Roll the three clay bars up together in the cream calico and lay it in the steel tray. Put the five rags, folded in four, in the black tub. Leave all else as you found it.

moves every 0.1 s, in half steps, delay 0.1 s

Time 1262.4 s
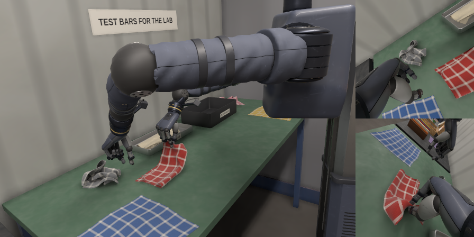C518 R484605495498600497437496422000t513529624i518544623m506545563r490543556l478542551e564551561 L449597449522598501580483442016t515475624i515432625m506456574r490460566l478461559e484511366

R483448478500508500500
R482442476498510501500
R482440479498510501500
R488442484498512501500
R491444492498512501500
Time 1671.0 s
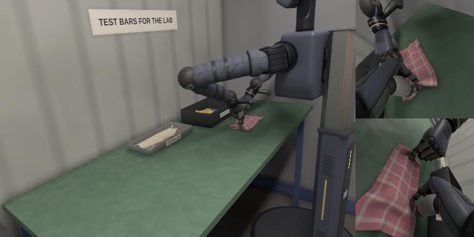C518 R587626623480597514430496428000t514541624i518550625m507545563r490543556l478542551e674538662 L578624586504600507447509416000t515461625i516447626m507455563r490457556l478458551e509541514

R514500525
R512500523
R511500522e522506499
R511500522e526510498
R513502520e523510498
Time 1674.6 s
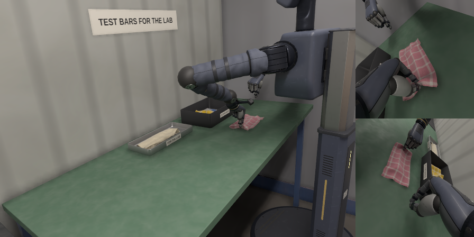C518 R618602656495600506421500439000t514540624i518551626m507544568r490541561l478540555e710530654 L578623586504600507447509416000t515461625i516447626m507455563r490457556l478458551e509540515

R503492508 L508464511
R503492510499502498500 L508460511e502464523
R503490510 L510456513498500501500e500456523
R503488510500504500500i500497499 L511454514
R502488509498504501500t501503499 L512454516
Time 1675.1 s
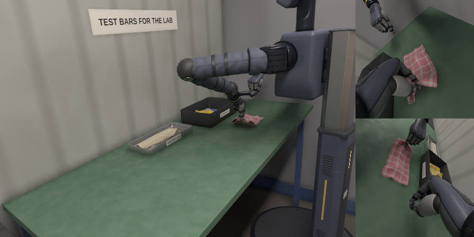C518 R618600658497600505420500440000t514540624i518551626m507544568r490541561l478540555e711529654 L580613589504600506447507416000t515461625i516447626m507455563r490457556l478458551e509532519

R503490508497504500500 L510452517
R502488509 L513448520
R502486509500502500500 L515446526
R502486509500504500500 L517444530
R502486509499504498500 L517440532
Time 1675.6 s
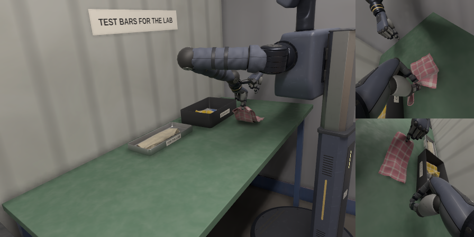C518 R619596661497600504418499443000t514540624i518551626m507544568r490541561l478540555e712529653 L583599594503600506447507416000t515461625i516447626m507455563r490457556l478458551e511521525

R500486510499504498500 L517436532e523436530
R499486508500504500500e498490501 L516436531e513458518
R500484507500504500500 L514436529e523440518
R499484506500504500500 L509438526e525432514
R499486506499504498500 L505436524e522440503
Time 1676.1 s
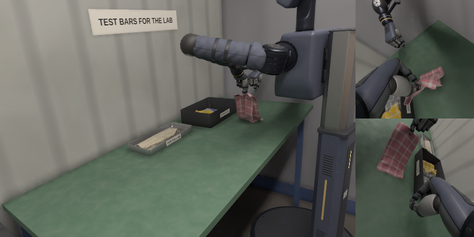C518 R619593663497600503416500446000t514540624i518551626m507544568r490541561l478540555e712527653 L588583603504600506447507416000t515461625i516447626m507455563r490457556l478458551e515507532

R498488507499504498500 L503436518e515456494
R496488505 L496434515e513460488
R498486504499504498500 L494430515e510466483
R498486504499504498500 L492428516503500500500e507476482
R499488506497504500500 L492428516e504482485
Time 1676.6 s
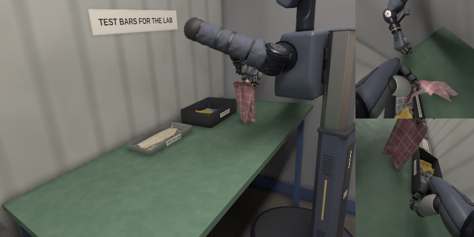C518 R619589665499600502414500449000t514540624i518551626m507544568r490541561l478540555e712526653 L588565608503600506447507416000t515461625i516447626m507455563r490457556l478458551e520494530

R498488507497504500500 L489430518e503486488
R496488505499504498500 L484436519503500500500
R495488504499504498500 L482442519
R497490502 L480454517501500502500
R497490502500502500500 L479466518501500502500
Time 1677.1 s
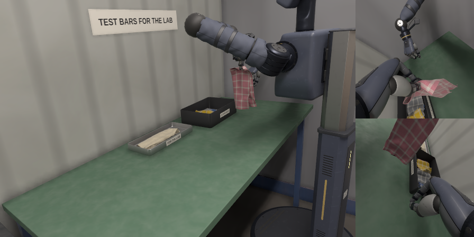C518 R618586666500600500412500452000t514540624i518551626m507544568r490541561l478540555e711525654 L584547613503600508447509416000t515461625i516447626m507455563r490457556l478458551e521490526

R497490502500504500500t501502499 L474476519502500503500
R497492502i501498499 L468482521
R494492502500504500500 L461486524502498503500e498504501
R494492502t501503499 L454488525e497506502
R496492501500504500500 L449488528502498503500e495510504
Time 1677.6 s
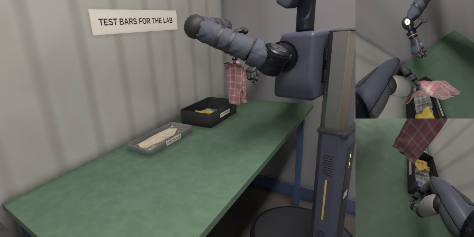C518 R617583667500600500411500455000t514540623i518551625m507544568r490541561l478540555e711525654 L576540619500599510447509416000t515461625i516447626m507455563r490457556l478458551e520492527

R494492499i500497499 L444490529e495514506
R494494499500502500500 L444492529502498503500
R494494499500502500500 L446492528
R494494499 L448494527
R496494501500502500500 L451498524500498503500
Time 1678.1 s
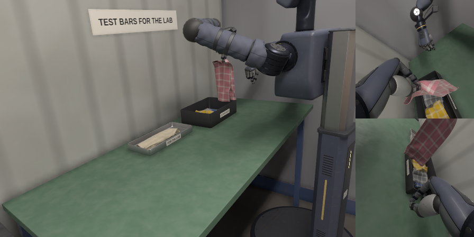C518 R616581667500600500410500457000t514540623i518551625m507544568r490541561l478540555e710524654 L562537627498599512448509415000t515461625i516447626m507455563r490457556l478458551e518496528

R496496501t500497500i499503501m500500502r500500501l501500501 L454502525501498504500
R496496501500502500500t500487501i498514502m500500504r500500502l500500502 L455504524
R496496501t500481500i498523501m500500506r500501503l500500504 L455508524e500510510
Ri498517499r500500502 L452512523501498502500
R497498500500502500500t501492500r500500502 L454514522
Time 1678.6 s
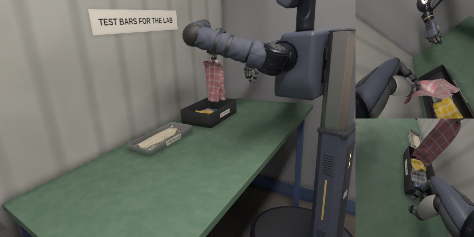C518 R614580667500600500409500459010t514529624i516564627m507544572r490541563l478539557e709524654 L549538633496599512448508415000t515461625i516447626m507455563r490457556l478458551e518500532

R497496500 L457514520
R497496500i499500500r500499501 L462514519501498502500
R497498500i500499500r500499501 L466514518
Rt500501500 L471512514
R498498501r500500501 L477508510
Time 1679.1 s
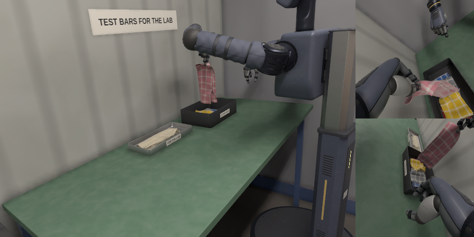C518 R614580667500600500409500459022t515521624i515573626m507544574r490540565l478540559e709523655 L538542639495599512450508414000t515461625i516447626m507455563r490457556l478458551e518504535

Ri500499500 L489504506
hold
hold
hold
hold
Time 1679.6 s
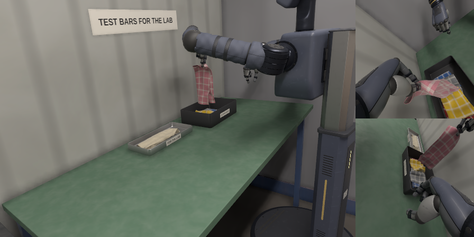C518 R613579667500600500409500459021t515522624i515572626m507544574r490540566l478540559e708523655 L535543641495599512450508414000t515461625i516447626m507455563r490457556l478458551e518506537

hold
hold
hold
hold
hold
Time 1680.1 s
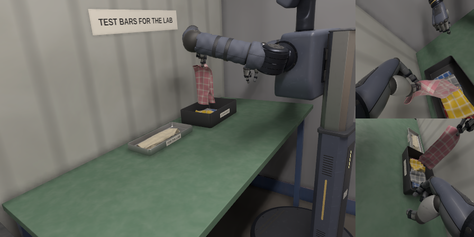C518 R613579667500600500409500459021t515522624i515572626m507544574r490540566l478540559e708523655 L535543641495599512450508414000t515461625i516447626m507455563r490457556l478458551e518506537

hold
hold
hold
hold
hold
